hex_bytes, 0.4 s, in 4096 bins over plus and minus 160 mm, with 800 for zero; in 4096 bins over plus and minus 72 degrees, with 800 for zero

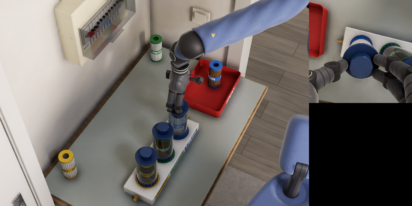R 71 1388 1144, 0 100 1, -32 1 -95, 46, tips 0 -35 177, 15 34 178, -15 34 178. Camera 2472, -1 77 63, 100 1 0

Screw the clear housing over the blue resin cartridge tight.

7F38167F87F97FD352B1F800800800800800800800800800
